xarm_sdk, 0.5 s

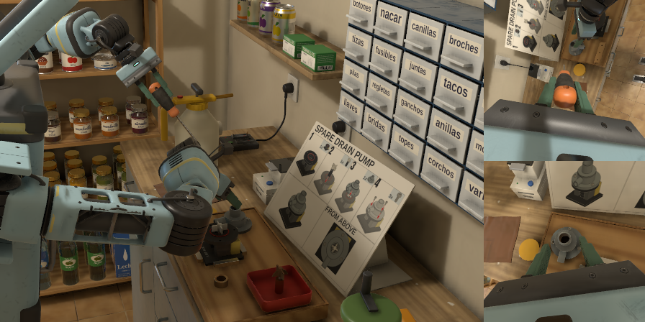R 534 98 124, 58 27 -77, 43 -90 1, 56. L 411 280 347, 54 -33 -77, -83 -5 -56, 32. Base. Camera 79 -1225 877, 32 85 -42, 94 -33 3
right.set_servo_cartesian([534.3, 98.5, 123.7, 179.2, -40.1, 26.1])
right.set_gripper_position(432)
left.set_servo_cartesian([410.7, 279.9, 346.7, -144.1, -17.1, -98.8])
left.set_gripper_position(250)
base.move(0.0, 0.0, 0.0)

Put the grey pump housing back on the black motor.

right.set_servo_cartesian([546.0, 104.0, 107.6, 179.8, -40.0, 25.7])
left.set_servo_cartesian([410.7, 280.1, 346.7, -144.1, -17.1, -98.8])
left.set_gripper_position(0)
base.move(0.0, 0.1, 0.0)
